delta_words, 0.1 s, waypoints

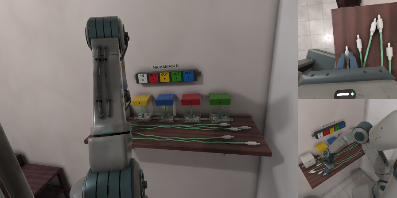R -230 444 769, -33 94 9, 27 0 96, 13. Camera 459, -4 33 94, 99 12 0

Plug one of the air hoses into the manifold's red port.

R right 10 up 30 away 10 cw 1 close 13
